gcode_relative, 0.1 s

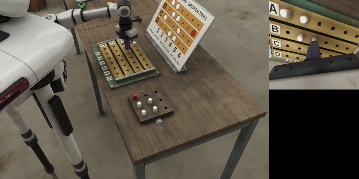R 728 -39 926, -1 0 -100, -15 -99 0, 0. Base. Camera -183 -671 1722, 58 39 -71, 51 -86 -5

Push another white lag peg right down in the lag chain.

G91 G1 X-0.1 Y0.1 Z6.2
